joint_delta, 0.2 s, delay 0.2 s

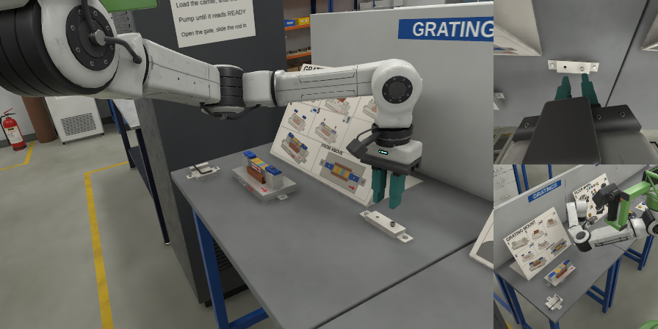R joints -54 67 86 89 -67 -93 -57, 819 51 74, -1 0 -100, 40 -92 0, 24. Torso joints 485. Base. Camera 424 -443 447, 21 88 -42, 95 -28 -11

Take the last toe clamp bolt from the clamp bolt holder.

R523486509472514520445500 B500500500
